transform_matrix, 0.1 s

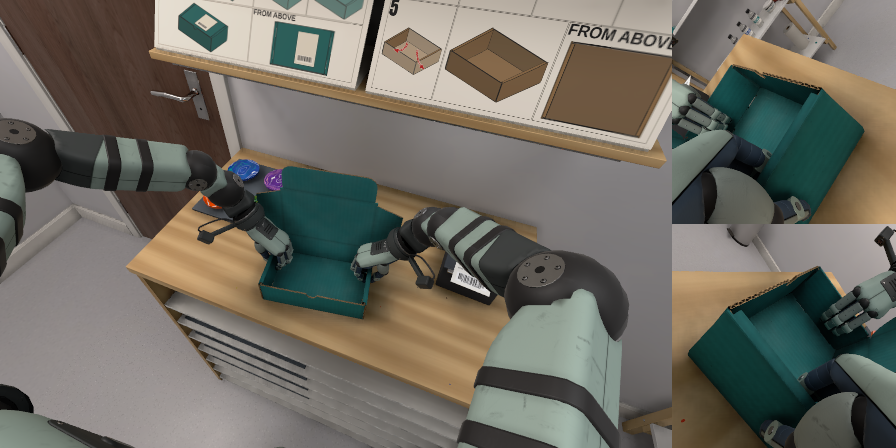R 544 -69 29, 0 -3 -100, -19 98 -3, 3, tips 13 35 102, 15 50 104, 4 51 103, -10 51 101. L 502 141 31, 0 4 -100, 3 100 4, 3, tips 12 -32 104, 17 -49 105, 3 -47 105, -11 -44 102. Base. Camera 153 -125 645, 62 22 -75, 36 -93 2
right matrix: -0.982 -0.189 0.003 0.544 -0.189 0.981 -0.030 -0.069 0.002 -0.030 -1.000 0.029; gripper: 0.003; thumb: 0.013 0.035 0.102; index: 0.015 0.050 0.104; middle: 0.004 0.051 0.103; ring: -0.010 0.051 0.101
left matrix: -1.000 0.028 0.002 0.502 0.028 0.999 0.041 0.141 0.000 0.041 -0.999 0.031; gripper: 0.003; thumb: 0.012 -0.032 0.104; index: 0.017 -0.049 0.105; middle: 0.003 -0.047 0.105; ring: -0.011 -0.044 0.102
base: 0.000 0.000 0.000

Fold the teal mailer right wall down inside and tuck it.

right matrix: -0.982 -0.188 0.003 0.544 -0.188 0.982 -0.031 -0.070 0.003 -0.031 -1.000 0.026; gripper: 0.000; thumb: 0.017 0.062 0.086; index: 0.016 0.028 0.093; middle: 0.004 0.043 0.100; ring: -0.010 0.047 0.100
left matrix: -1.000 0.029 0.001 0.502 0.029 0.999 0.041 0.140 0.000 0.041 -0.999 0.031; gripper: 0.000; thumb: 0.012 -0.031 0.104; index: 0.017 -0.050 0.105; middle: 0.003 -0.048 0.105; ring: -0.011 -0.045 0.102
